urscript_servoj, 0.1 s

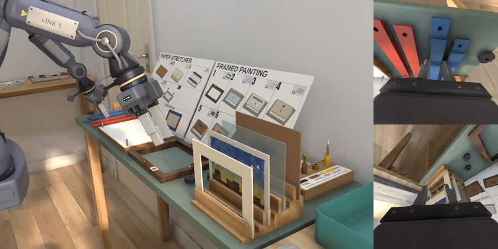R joints 20 10 -20 89 -19 45 14, 415 -577 184, 29 -31 -91, 73 69 0, 42. L joints -14 35 -26 105 -8 15 -1, 547 256 23, 42 0 -91, -1 100 0, 33. Torso joints 439. Base. Camera 97 -1237 440, 48 82 -31, 86 -51 -5
servoj([0.3543, 0.1672, -0.3474, 1.5529, -0.3317, 0.7827, 0.2380]) # right
rq_move(158) # right
servoj([-0.2382, 0.6172, -0.4459, 1.8307, -0.1352, 0.2652, -0.0185]) # left
rq_move(179) # left
set_torso([0.439])
set_base([0.000, 0.000, 0.0000])

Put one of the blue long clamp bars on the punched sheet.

servoj([-0.2273, 0.6298, -0.4392, 1.8260, -0.1334, 0.2547, -0.0218]) # left
set_base([0.000, 0.000, 0.0004])
